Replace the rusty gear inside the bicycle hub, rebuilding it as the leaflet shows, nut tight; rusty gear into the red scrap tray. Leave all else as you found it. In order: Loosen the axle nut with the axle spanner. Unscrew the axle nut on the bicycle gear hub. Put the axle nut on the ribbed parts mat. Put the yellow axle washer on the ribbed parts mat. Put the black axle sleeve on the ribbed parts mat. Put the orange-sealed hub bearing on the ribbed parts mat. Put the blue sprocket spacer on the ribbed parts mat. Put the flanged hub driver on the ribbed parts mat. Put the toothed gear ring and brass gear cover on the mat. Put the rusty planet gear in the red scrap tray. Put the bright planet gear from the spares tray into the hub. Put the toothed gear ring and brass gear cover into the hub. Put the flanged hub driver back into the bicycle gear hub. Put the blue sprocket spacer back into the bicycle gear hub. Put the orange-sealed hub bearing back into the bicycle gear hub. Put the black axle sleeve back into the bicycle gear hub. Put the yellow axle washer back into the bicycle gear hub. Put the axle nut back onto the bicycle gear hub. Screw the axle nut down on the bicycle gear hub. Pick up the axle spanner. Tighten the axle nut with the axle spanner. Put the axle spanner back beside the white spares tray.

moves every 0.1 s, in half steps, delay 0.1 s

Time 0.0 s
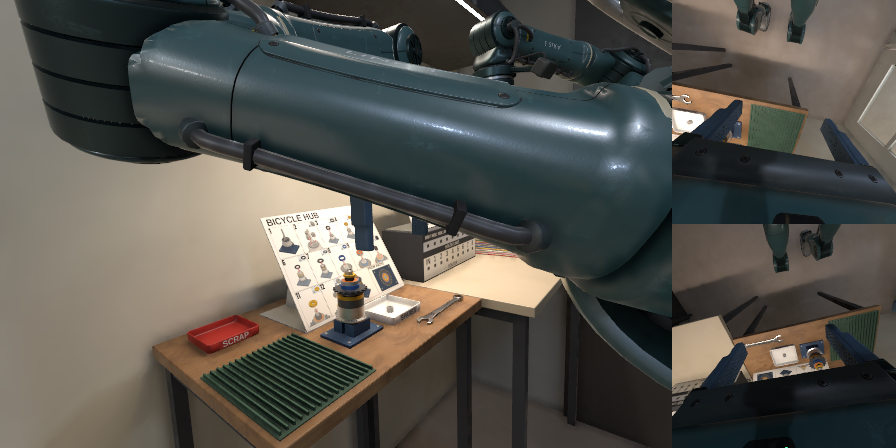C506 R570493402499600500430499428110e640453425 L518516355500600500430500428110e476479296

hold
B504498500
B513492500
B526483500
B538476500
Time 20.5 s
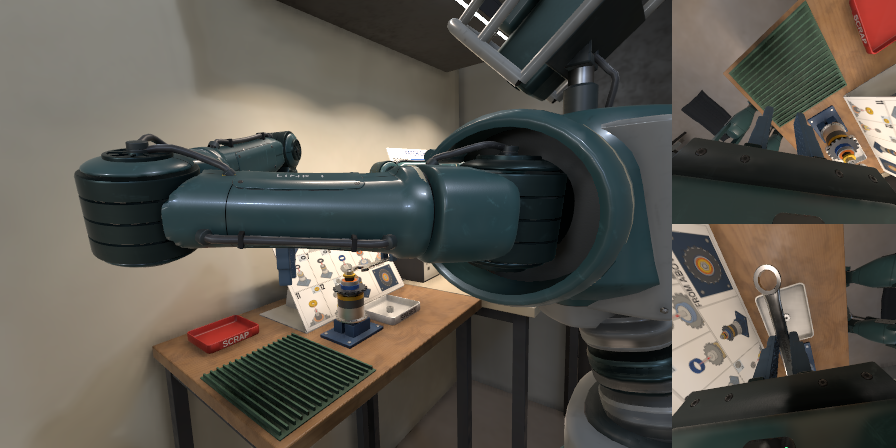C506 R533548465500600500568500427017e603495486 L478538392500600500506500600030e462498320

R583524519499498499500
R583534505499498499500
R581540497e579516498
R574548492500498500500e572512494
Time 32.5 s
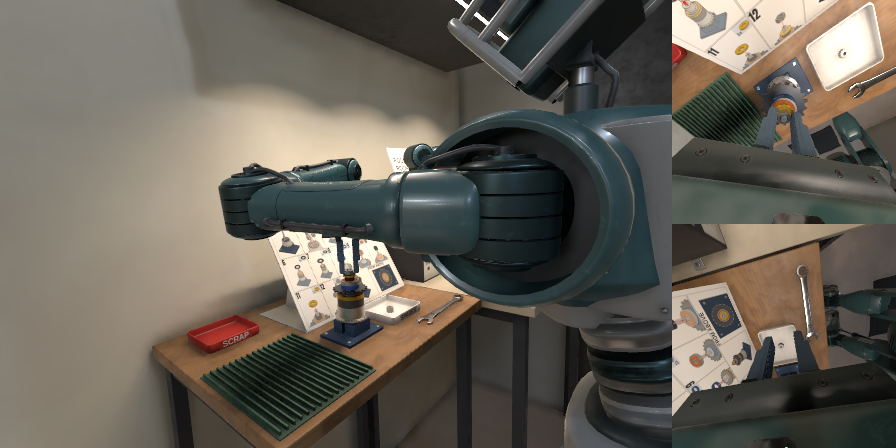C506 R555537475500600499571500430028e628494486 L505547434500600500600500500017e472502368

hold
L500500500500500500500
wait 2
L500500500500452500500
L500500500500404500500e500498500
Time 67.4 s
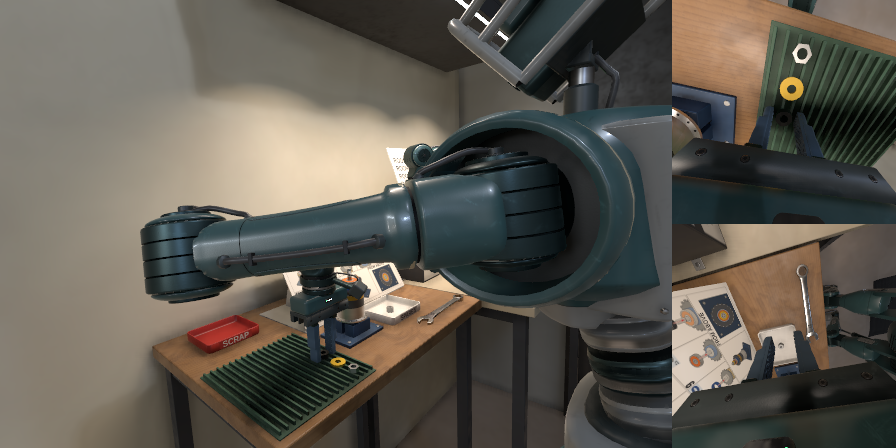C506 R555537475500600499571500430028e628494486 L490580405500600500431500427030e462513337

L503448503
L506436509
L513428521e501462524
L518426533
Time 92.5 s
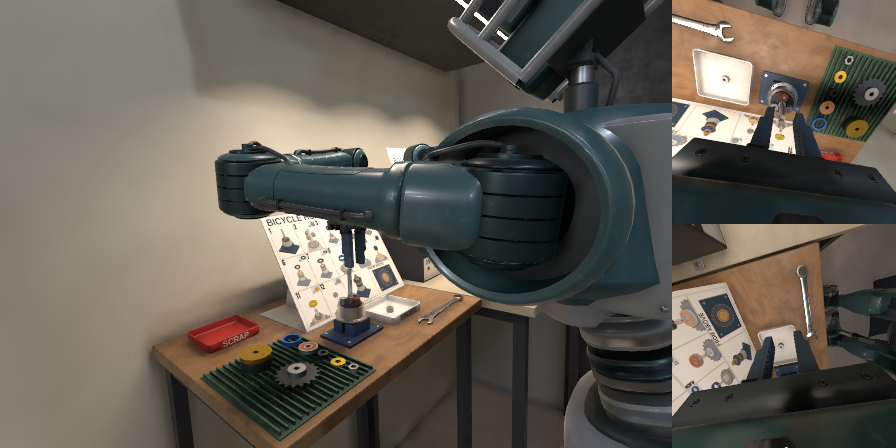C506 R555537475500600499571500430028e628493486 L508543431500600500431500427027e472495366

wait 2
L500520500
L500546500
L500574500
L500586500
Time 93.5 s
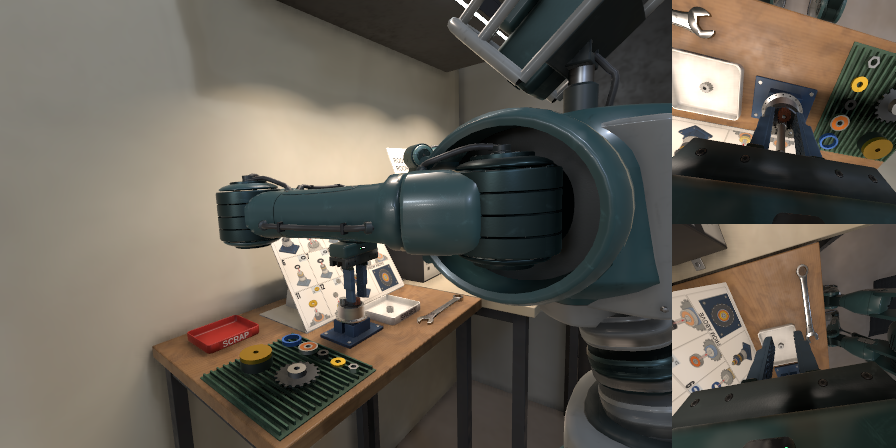C506 R555537475500600499571500430028e628493486 L508563431500600500431500427027e471505366

L500504500500500500500
hold
L500500500500500500481
hold
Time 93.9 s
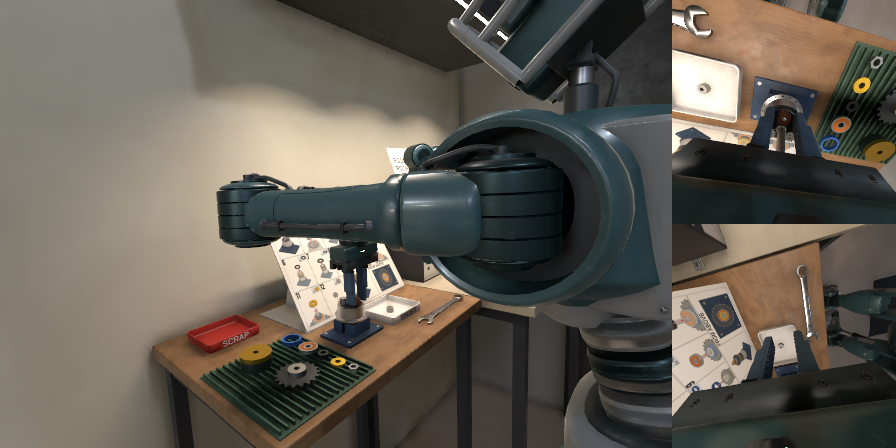C506 R555537475500600499571500430028e628493486 L508564431500600500431500427027e471505366

hold
hold
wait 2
L500482500
L501462499
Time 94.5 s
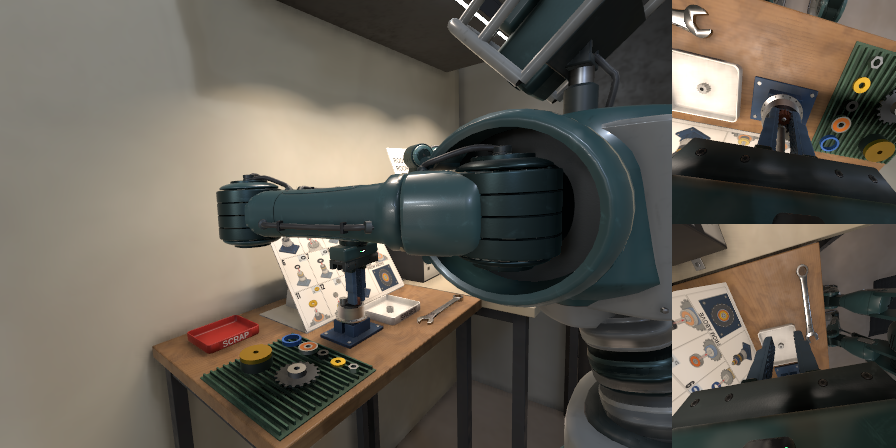C506 R555537475500600499571500430028e628493486 L508564431500600500431500427016e471505366

L503436497
R497500497500504500503 L506422494
R480504488500526500500 L507420493
R461514480500552500500 L503426494
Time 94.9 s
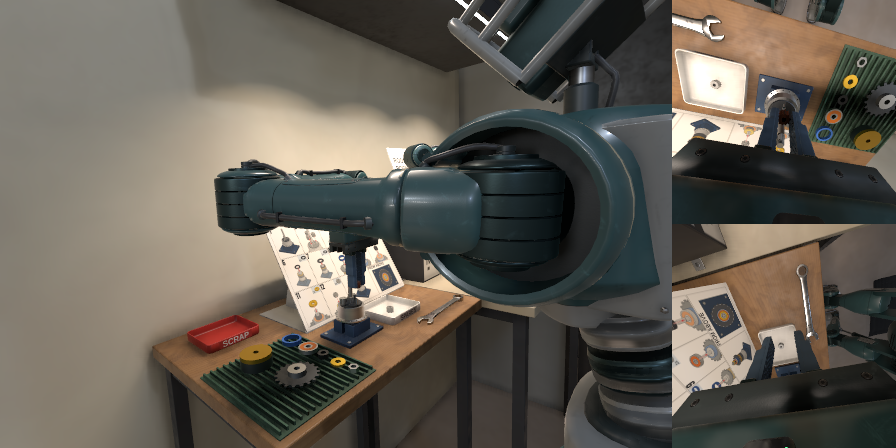C506 R555537475500600499571500429031e628493486 L509552430500600501431500427016e471499366

R448530473501564501500 L479450496499498501500
R444546468503564500500 L451478495500496503500
R442560467500564500500 L425502498503496503500
R445566470500566500500 L407516499504496504500e481502460
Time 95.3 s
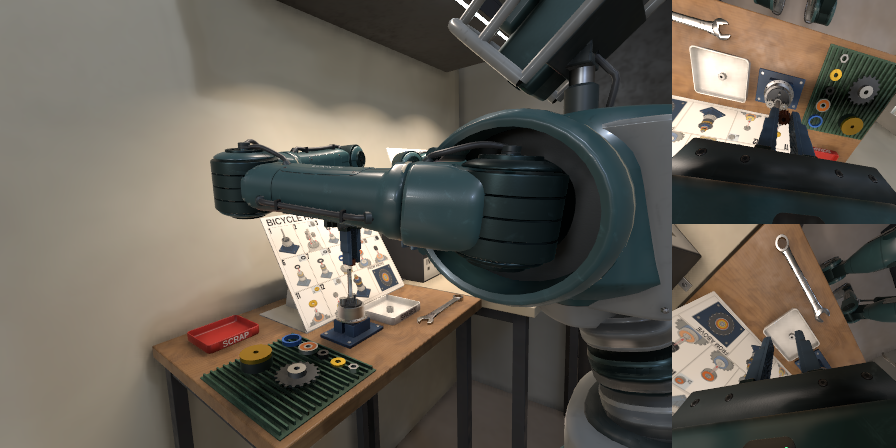C506 R545543469500600500535500407031e617494487 L505541429499600500432500426016e470494364

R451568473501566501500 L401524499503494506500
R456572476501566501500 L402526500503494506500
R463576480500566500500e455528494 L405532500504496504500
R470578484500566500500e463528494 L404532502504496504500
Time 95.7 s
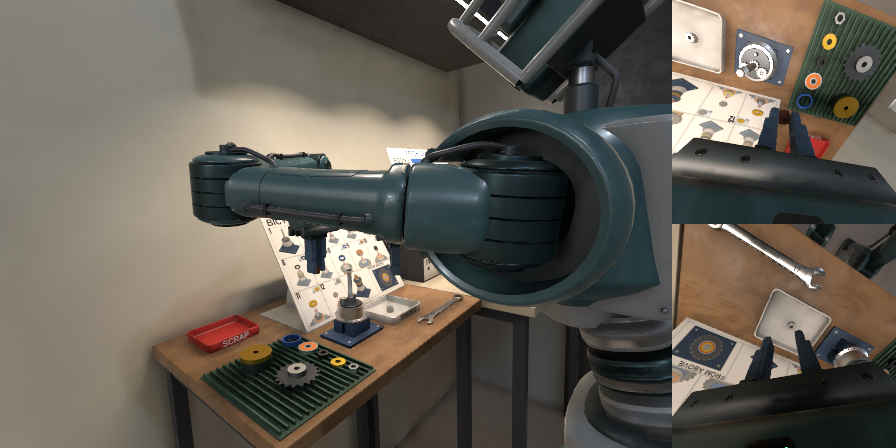C506 R534558463500600500487500401031e605499486 L485545429496600502435499424016e467496356

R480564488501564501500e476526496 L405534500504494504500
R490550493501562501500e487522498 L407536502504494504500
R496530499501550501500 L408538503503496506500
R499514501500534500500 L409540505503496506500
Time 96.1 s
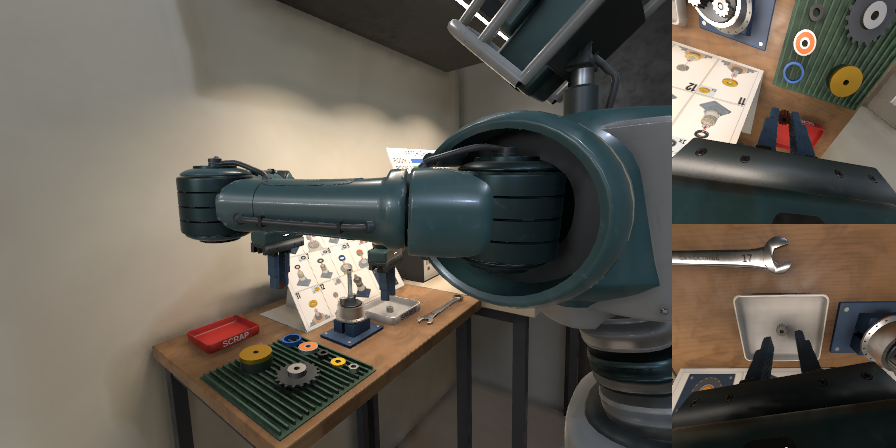C506 R529572461500600500443500418031e599504485 L464553429493600505438500422016e465500352

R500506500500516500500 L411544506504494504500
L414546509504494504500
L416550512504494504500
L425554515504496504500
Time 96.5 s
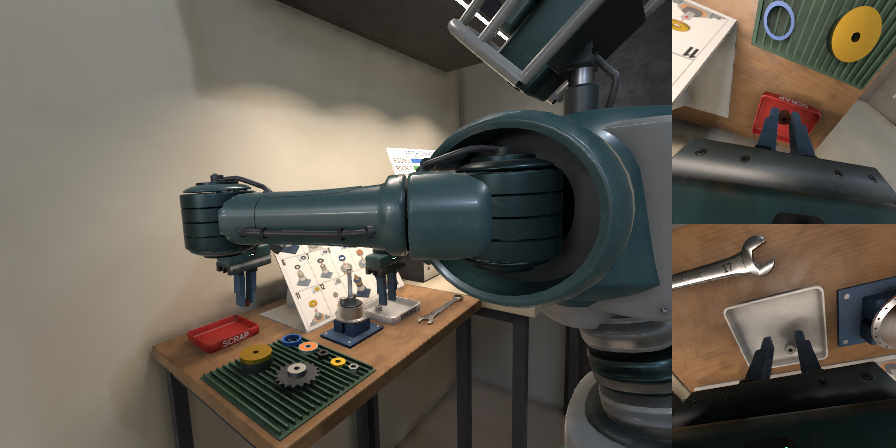C506 R529574461500600500431500428031e598506485 L445562430490599507441500419016e465506354

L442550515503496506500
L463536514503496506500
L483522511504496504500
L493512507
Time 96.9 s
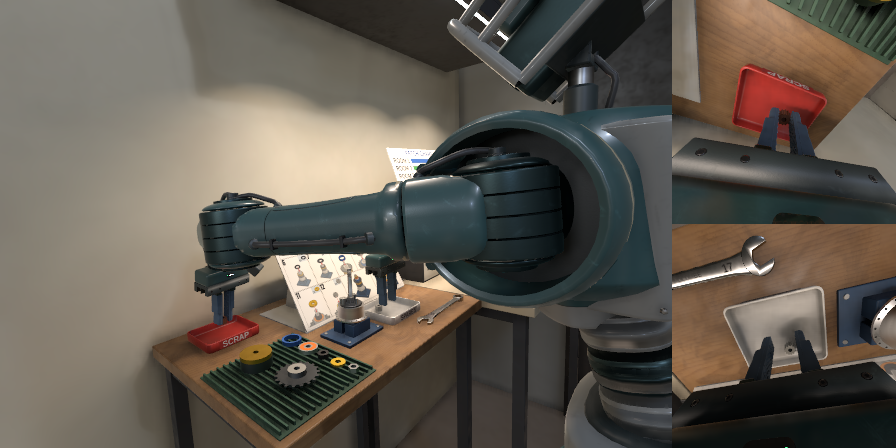C506 R529574461500600500431500427031e598506485 L432572433487599508443499418016e468511360

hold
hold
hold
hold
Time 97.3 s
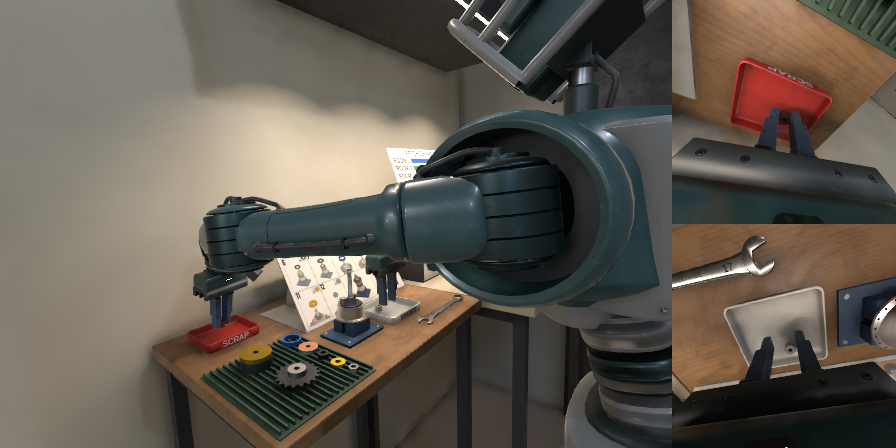C506 R529574461500600500431500427031e598506485 L431574434486598510444500417016e469512361

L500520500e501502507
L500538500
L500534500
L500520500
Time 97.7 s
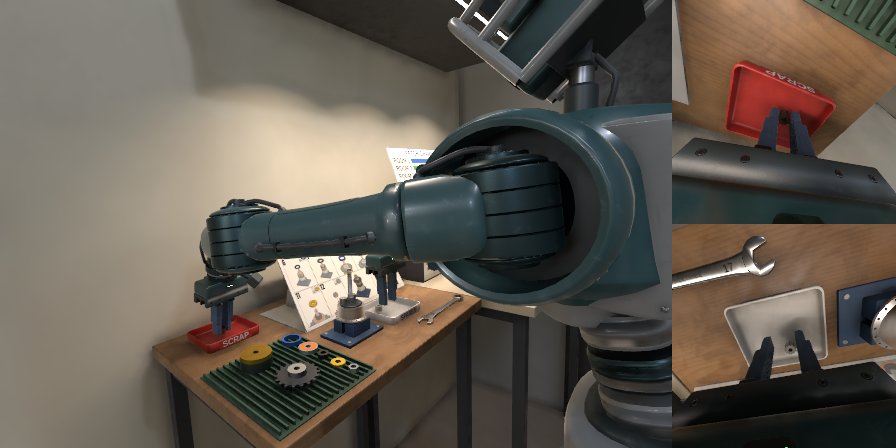C506 R529574461500600500431500427031e599505485 L431579434486599509444500417016e469513361

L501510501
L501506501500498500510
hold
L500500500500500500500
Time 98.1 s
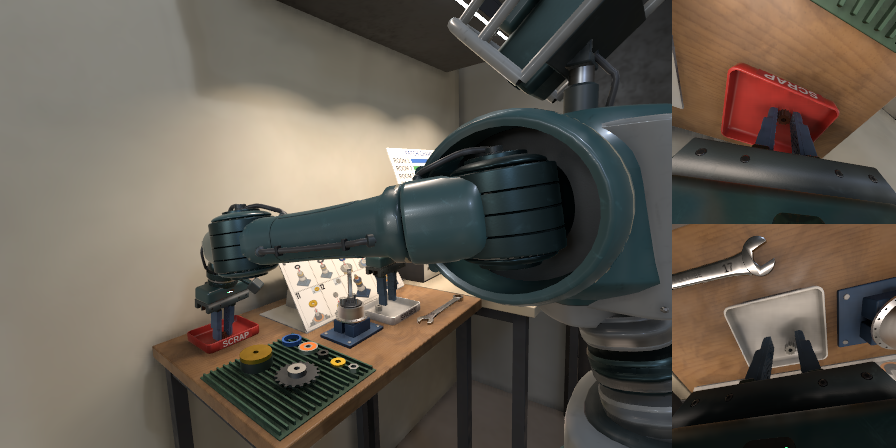C506 R529574461500600500431500427031e598505485 L431581434486599510445500417024e469514362

hold
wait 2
R481500513
R464500524
R469500519
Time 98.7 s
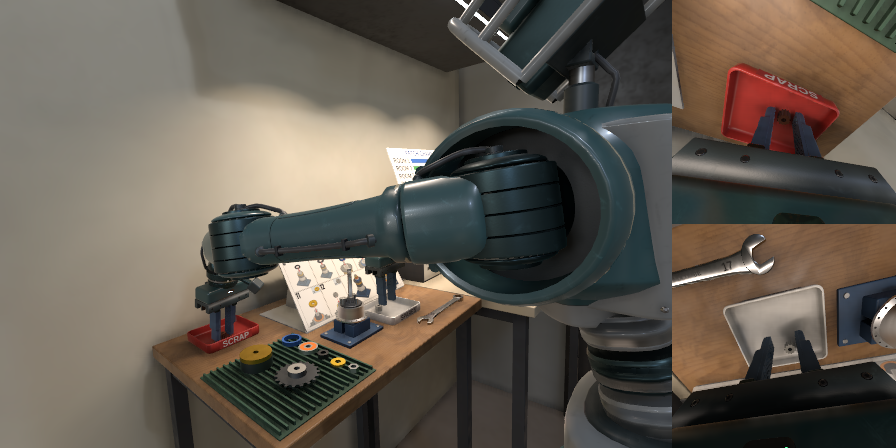C506 R527574462500600500431500427031e598506485 L431581434486598510445500417026e469514362

R484500510
R496500504 L500500500
hold
hold
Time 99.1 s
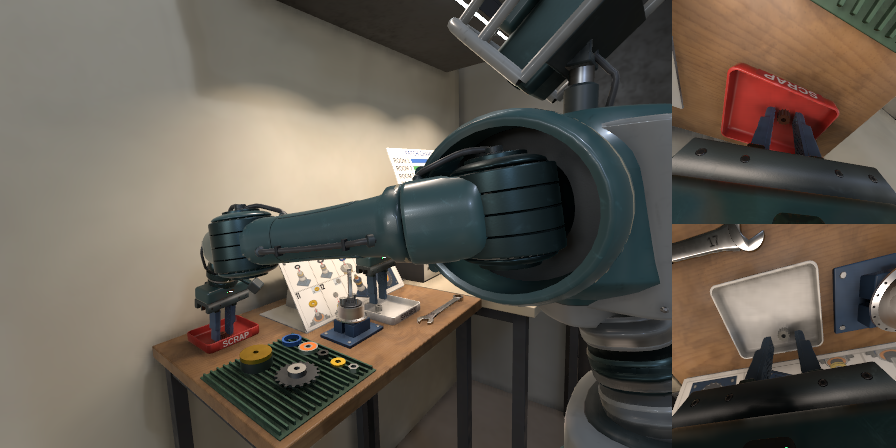C506 R523574464500600500431500427031e594506484 L431581434486598510445500417026e469514362

hold
hold
R500518500
R499534501500500500496
R500532500
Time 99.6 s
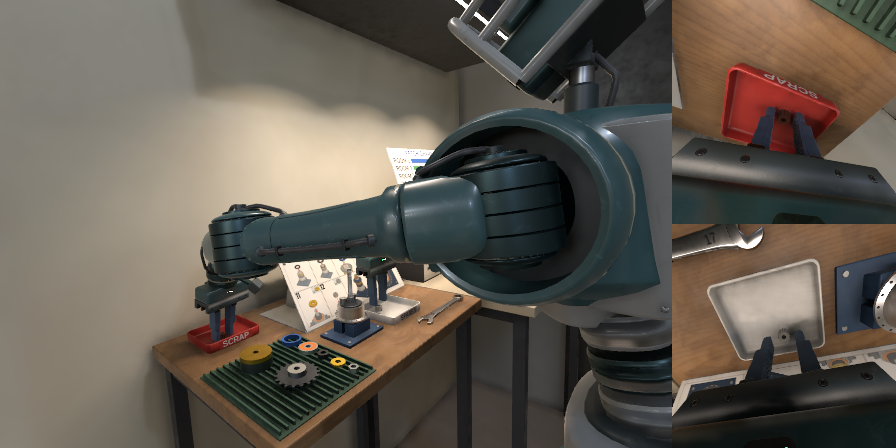C506 R523577465500600500431500427031e594507484 L431581434486598510445500417026e470515362

R500516500
hold
hold
R500500500500500500481
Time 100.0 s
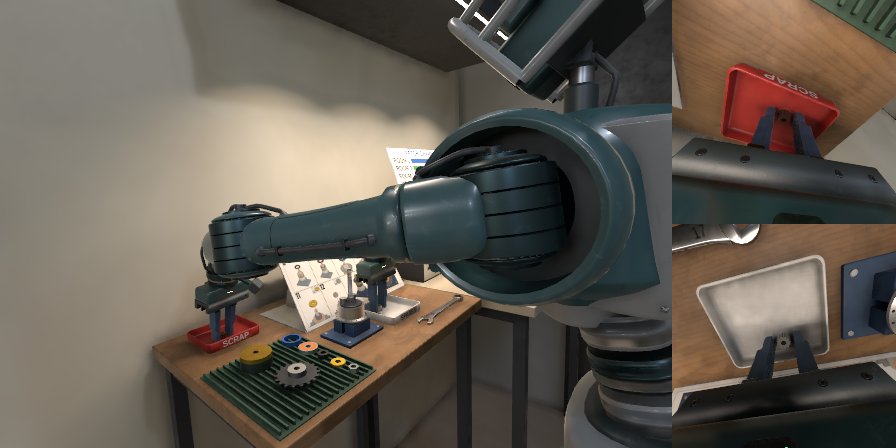C506 R523580465500600500431500427027e594509484 L431581434486599510445500417026e470515362

hold
hold
hold
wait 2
R500478500 L500476500
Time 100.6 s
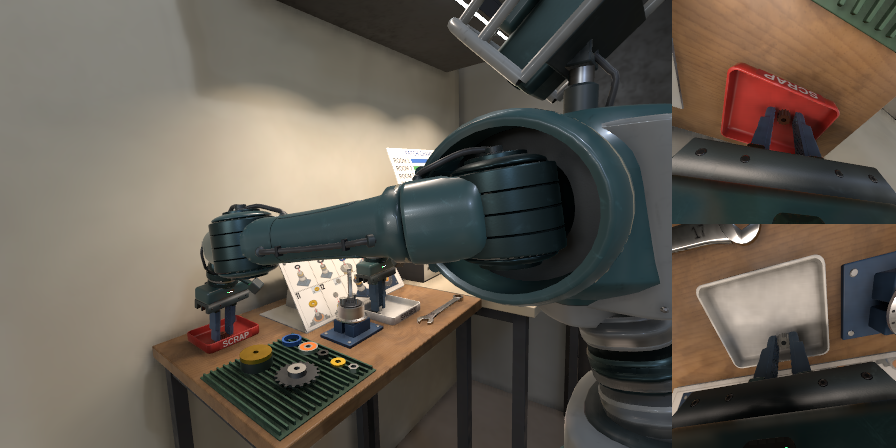C506 R523580465500600500431500427016e594509484 L431581434486599510445500417026e470515362

R500456500 L503454497500500500540
R499440496 L511446486497504497540
R496434487 L526454469494508494540
R488420470e486456494 L543464447494508494535
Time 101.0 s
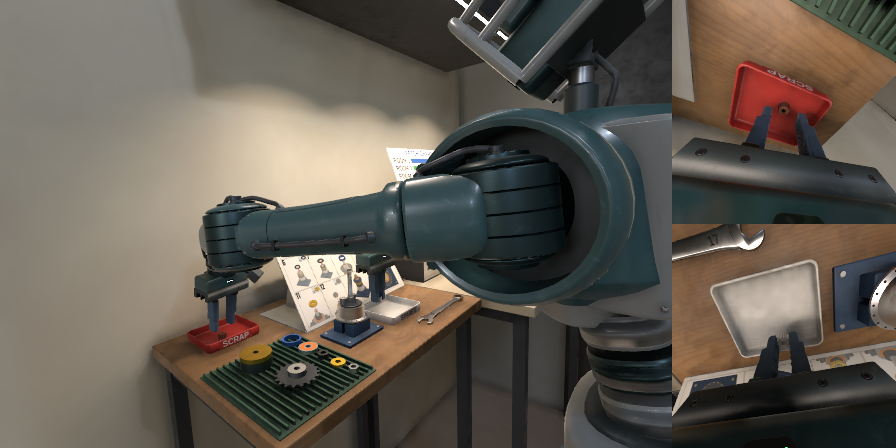C506 R523572464500600500431500427016e595506484 L432574433486599509444500417038e468511359

R479412453e472450488 L557474427494508494500e470480412
R472412437 L566484416494508491500e475484412
R470418429 L569496416494508491500e482490416
R468428422500502500500 L569508419493510493500
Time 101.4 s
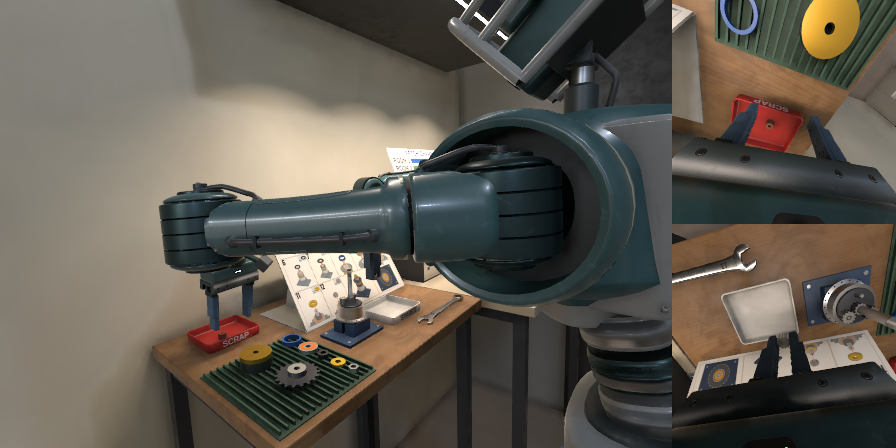C506 R519554455500600500431500427016e589496482 L443567419491599506439499421073e462507343

R466438416 L566516421493510493500
R463460413e437470458 L552520438494508491500
R465486419 L534524458494508491500
R475512452 L517520480496506493500
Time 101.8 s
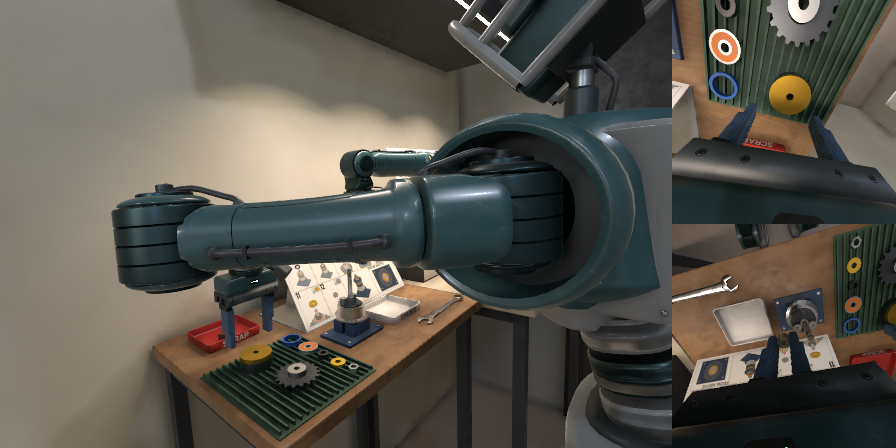C506 R512541437500600500431500428016e577489474 L456569403496600503434499425073e461507328

R487534487 L507514493497504494500
R493542507 L503506500497502497500
R494542508
R494530506
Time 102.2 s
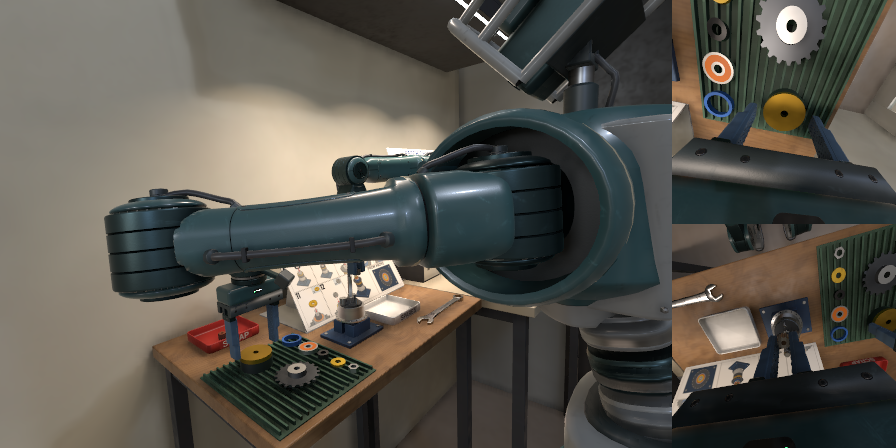C506 R508546431500600499431499428016e572492471 L459573400500600500431500427073e461508326

R497518503
L500500500
hold
hold
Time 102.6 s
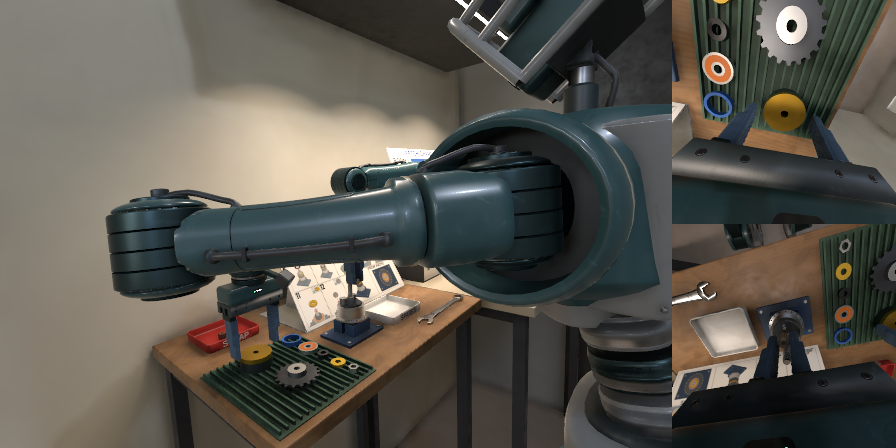C506 R507551432500600499431499428016e572494471 L459573400500600500431500428073e461508326

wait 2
R500502500
R499506499
R500512497
R501512499
R501512499
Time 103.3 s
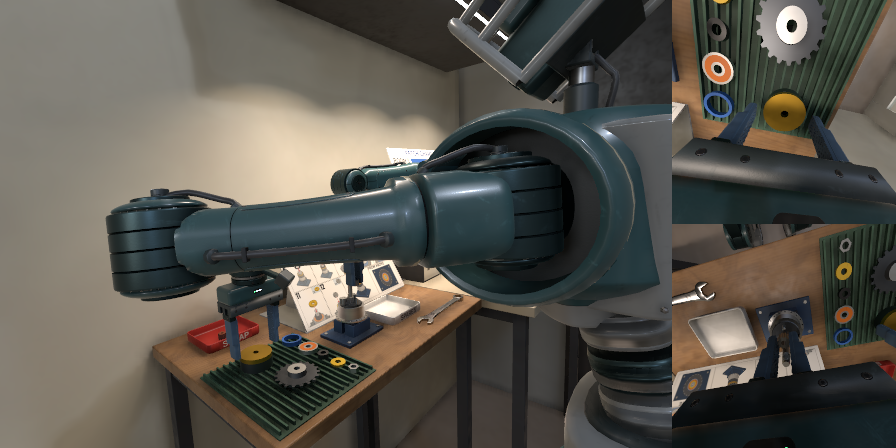C506 R507552432500600499431499428016e571495471 L459573400500600500431500428073e461508326

R500512500
R500512500
R500510500
R500510500
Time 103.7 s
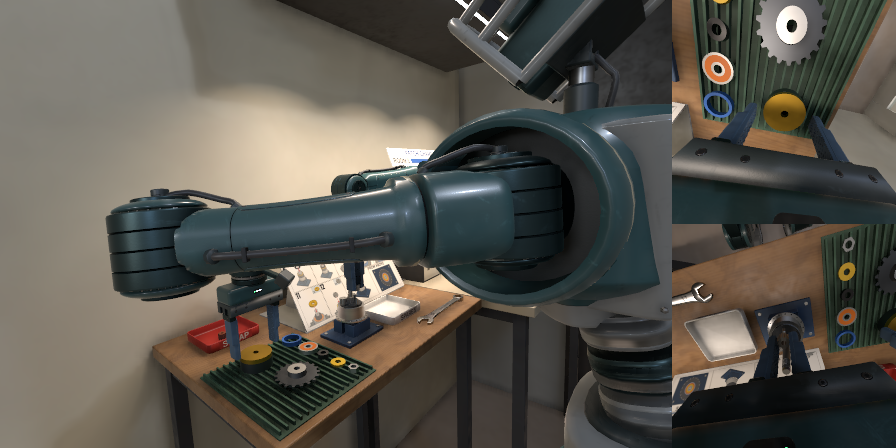C506 R507555432500600499431500428016e571496471 L459573400500600500431500428073e461508326

R500510500
R500512500
R500512500
R500510500
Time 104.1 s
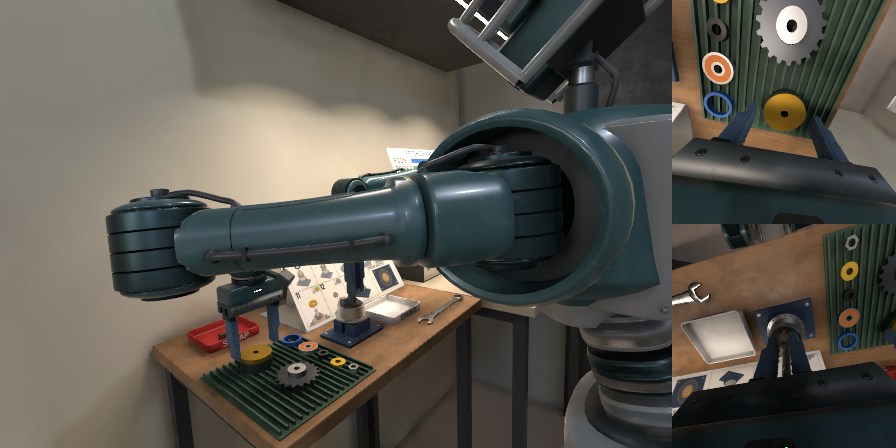C506 R507557432500600499431500428016e571498471 L459573400500600500431500428073e461508326

R500506500
R500504500
R500504500
R500504500
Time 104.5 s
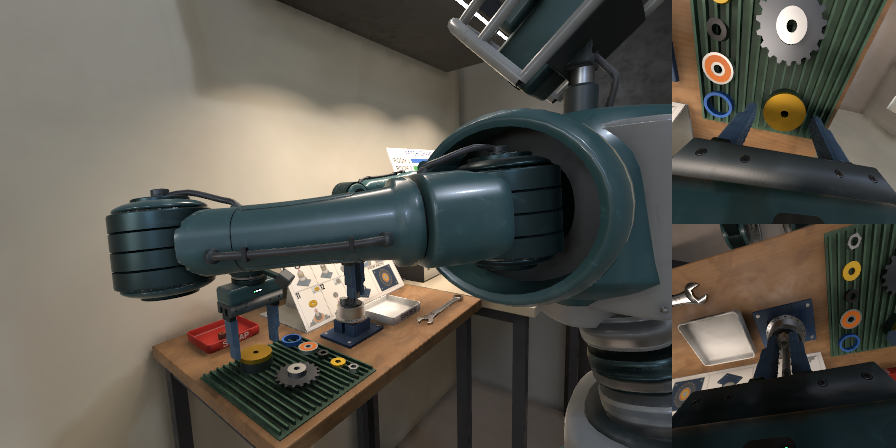C506 R507559432500600499431499428016e571498471 L459573400500600500431500428073e461508326

R500504500
R500504500
R500506500e499496499
R500506500
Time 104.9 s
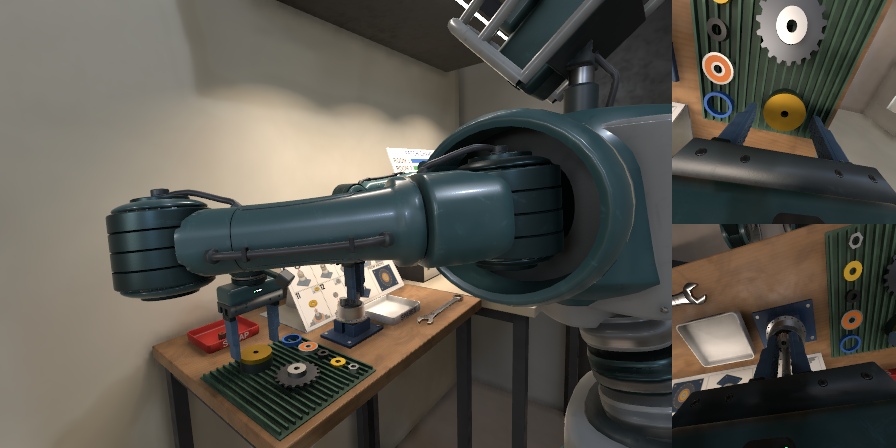C506 R507560432500600499431500428016e571499471 L459573400500600500431500428073e461508326

R500506500
R500508500
R500510500
R500508500
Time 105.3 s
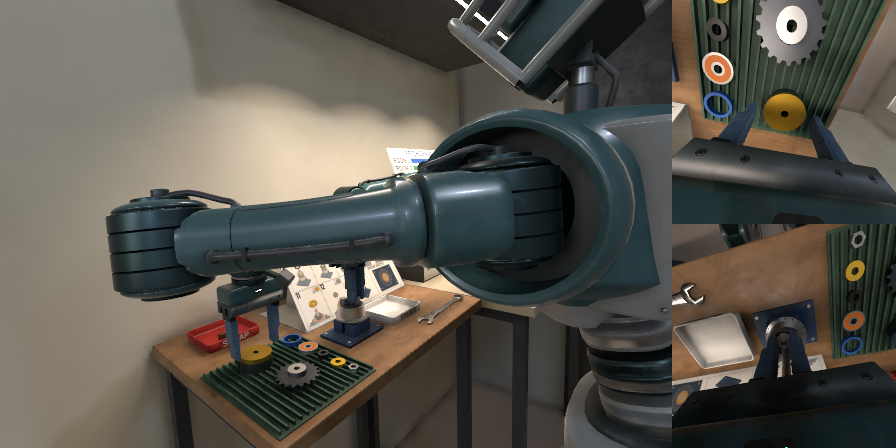C506 R507561432500600499431500428016e571499471 L459573400500600500431500428073e461508326

R500506500
R500502500500500500510
hold
hold
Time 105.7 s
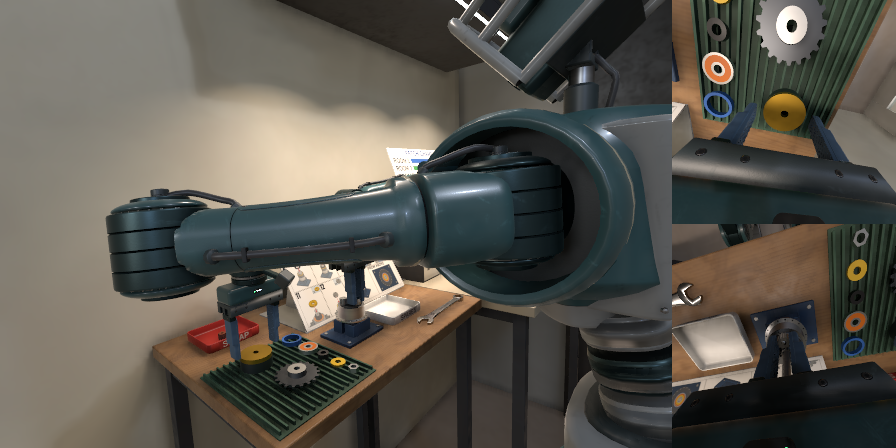C506 R507562432500600499431499428018e571500471 L459573400500600500431500428073e461508326

hold
hold
hold
L500522500
L499542501
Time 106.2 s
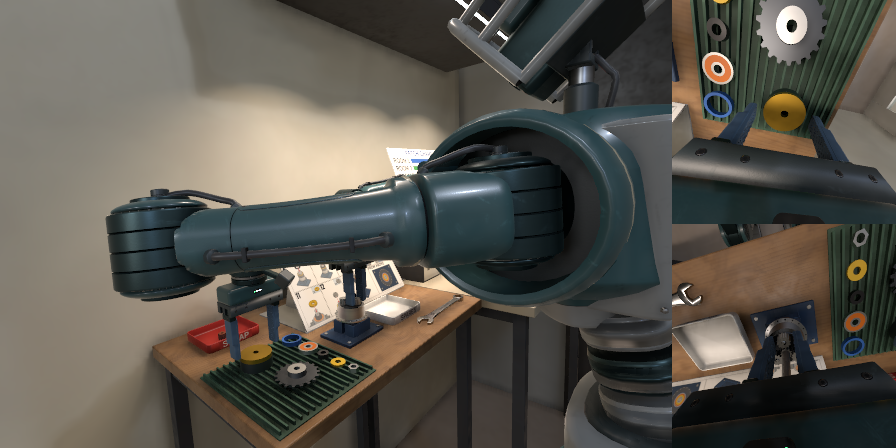C506 R507562432500600499431499428026e571500471 L459573400500600500431500427073e461508326

L499536501
L500514500
L500502500
hold
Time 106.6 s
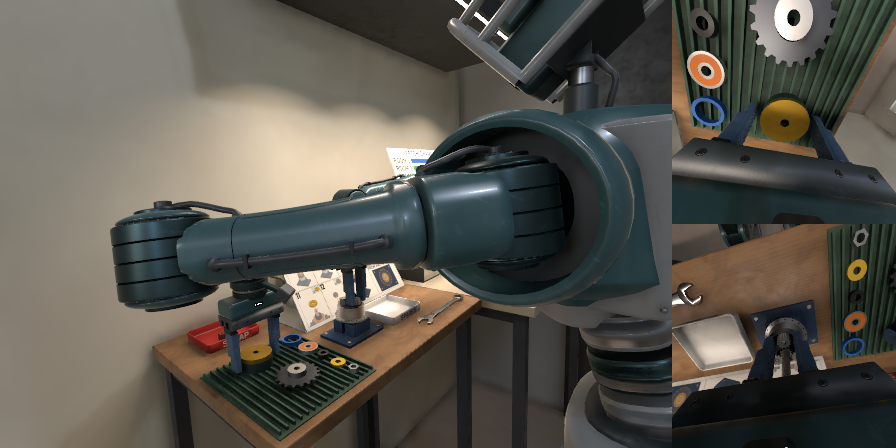C506 R507562432500600499431499428026e571500471 L459579401500600500431500428073e461511327

L500500500500500500476
L500500500
hold
hold
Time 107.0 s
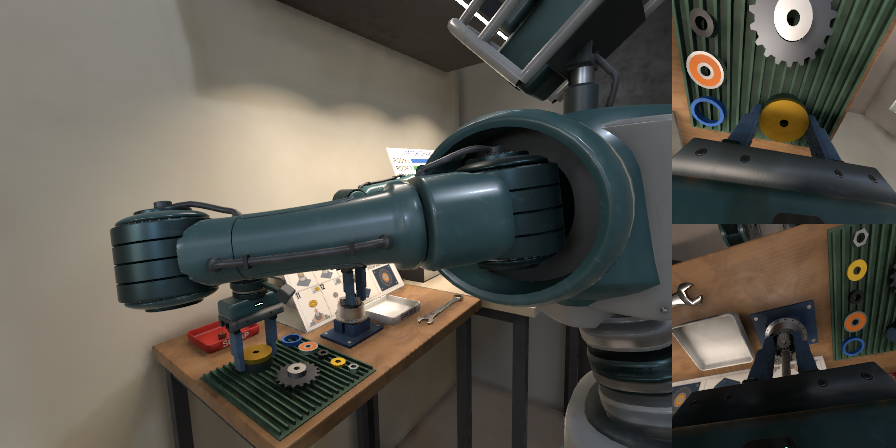C506 R507562432500600499431500428026e571500471 L459579400500600500431500428060e461511327

hold
hold
R500484500
R500464500
R503444497
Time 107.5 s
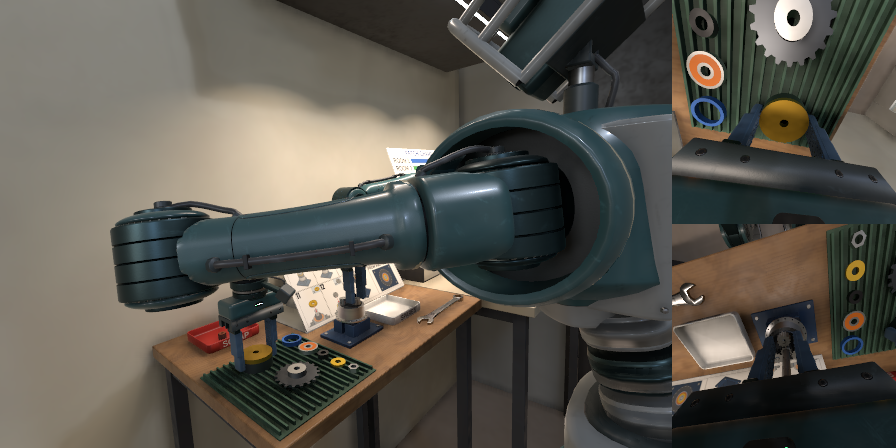C506 R507560432500600499431500428026e571499471 L459579400500600500431500428059e461511327

R506432494 L500498500
R506426494 L500486500
R509428497e509456497 L501470501
R521444513e521464507 L506450506
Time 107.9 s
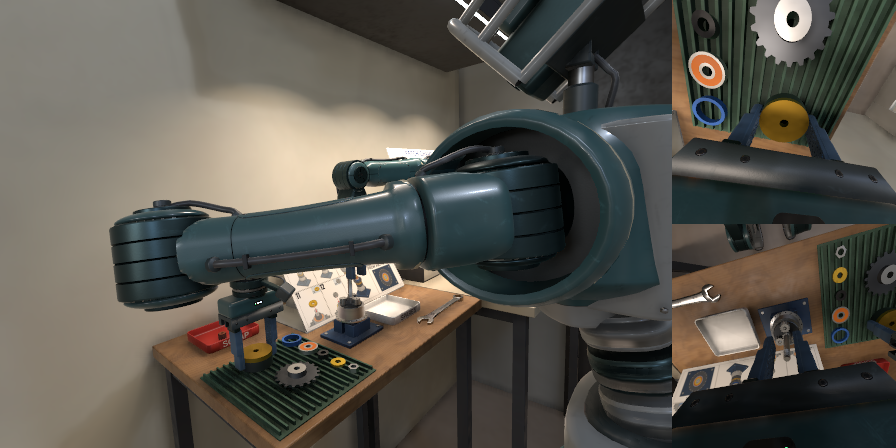C506 R508545431500600499431499428026e572493471 L459577400500600500431500428059e461511327

R535464530 L515436510
R552478550 L534424523
R566484561 L549418536
R573490569 L563422544
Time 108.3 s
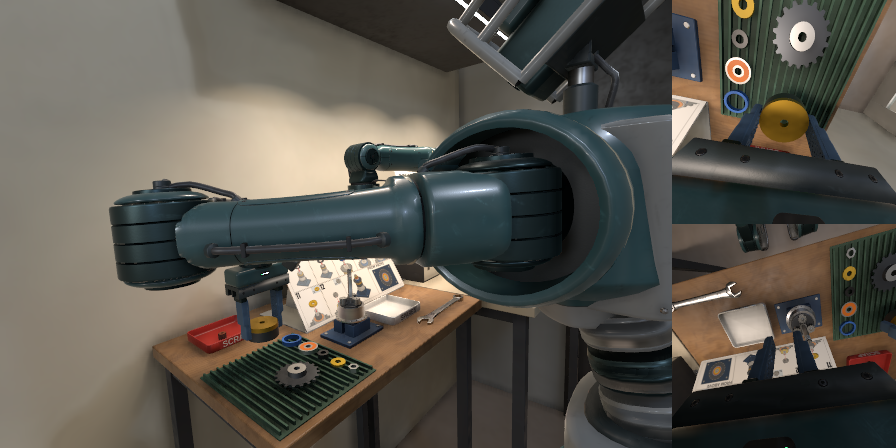C506 R517538438500600499431499428026e580488475 L464563404500600500431500427059e461506328

R573494569 L570430549e505466554
R571498567 L573440552e509468564
R570498566 L576444555e513470568
R571500567 L580450556e519472574
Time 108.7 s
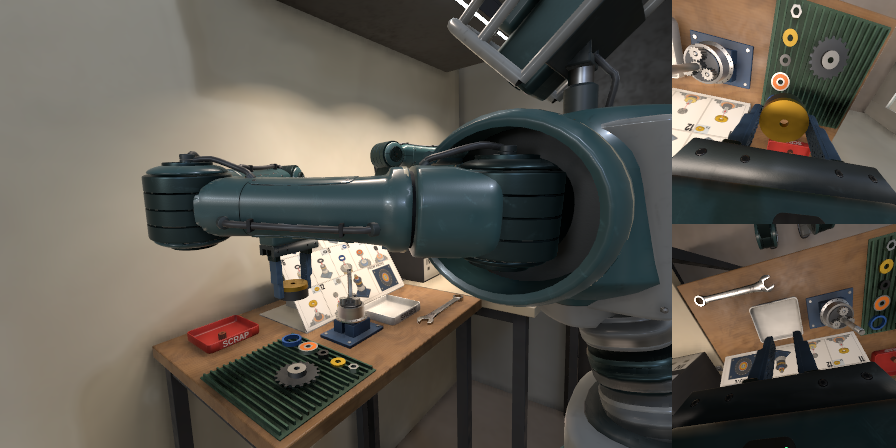C506 R532537453499600499431499428026e599489484 L478549415500600500431500427059e462499340

R571500567 L580454556e525474577
R571500567 L583462559e529478575
R569500564 L583470559e533480574
R556502551 L570488549e532488564
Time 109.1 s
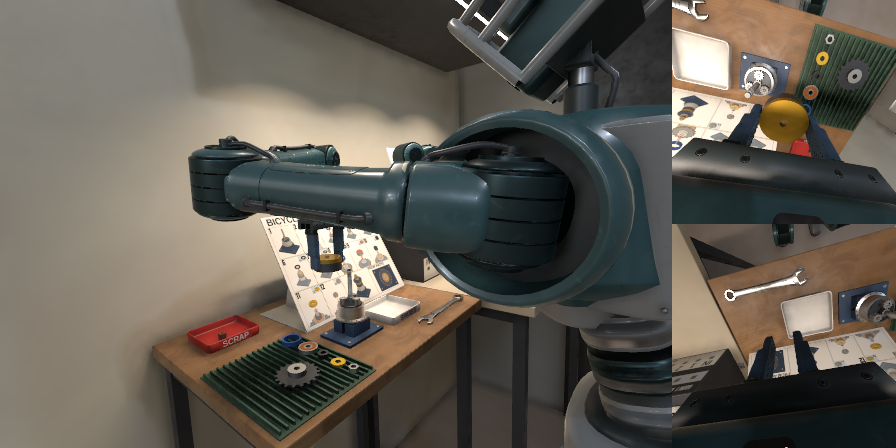C506 R548537468499600500431499428026e618492487 L496540427500600500431500427059e467494356

R539502537 L553506537
R521502521 L528530520
R511500511 L508542506
L499532499
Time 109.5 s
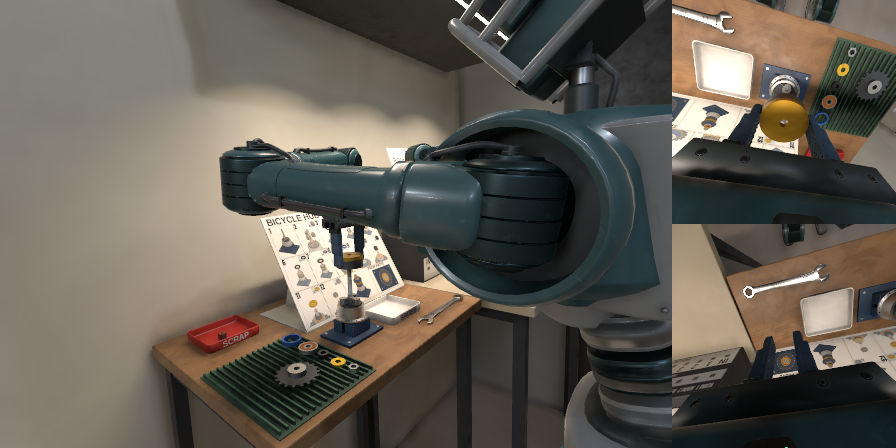C506 R556537475499600500431499428026e629494486 L505543434500600500431500427059e473494367

L499516499
L499504501
hold
hold
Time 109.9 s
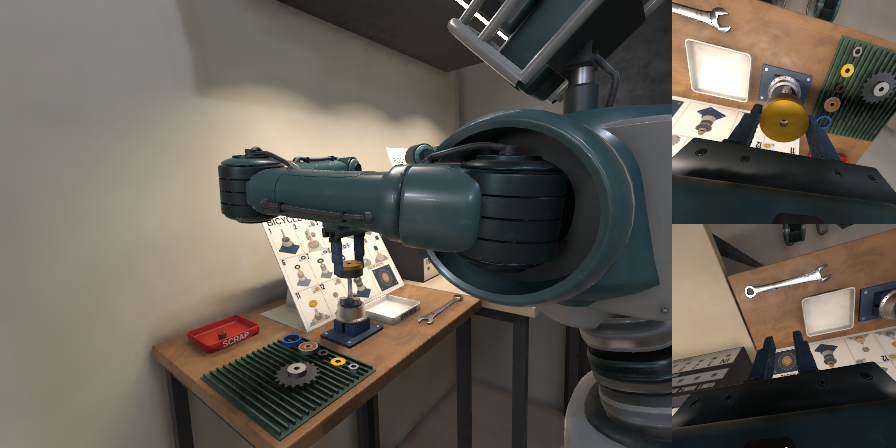C506 R556537475500600500431500428026e630494486 L505547434500600500431500427059e472496367

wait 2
L500500500
L500502500
L501506499
L501510499
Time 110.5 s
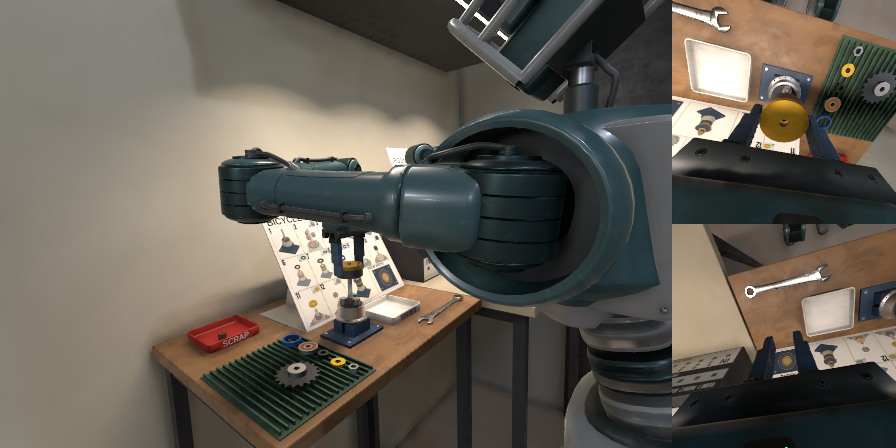C506 R556537475500600500431500428026e630494486 L505547434500600500431500427059e472497367

L500510500
L500510500
L500508500
R500500500 L500510500
